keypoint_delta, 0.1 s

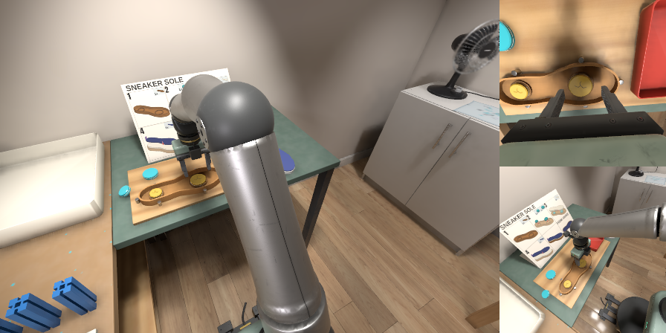R -177 499 552, 0 100 0, 90 0 44, 68. Camera 572, 0 66 75, 100 0 0

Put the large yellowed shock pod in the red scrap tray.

R497512497500500500500500500
